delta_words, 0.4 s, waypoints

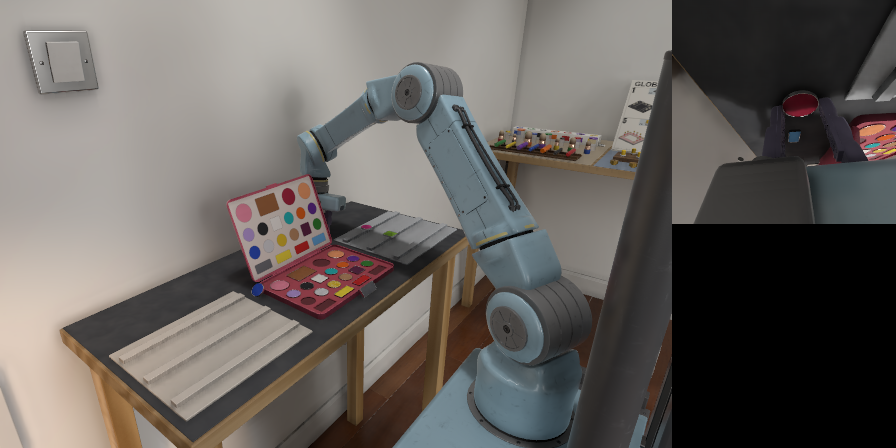R -63 422 998, -9 98 -16, 87 0 -49, 35. Camera 441, 0 38 92, 100 1 0

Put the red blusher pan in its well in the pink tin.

R right 49 up 16 away 35 tipnear 6 cw 1 tipleft 2 close 3
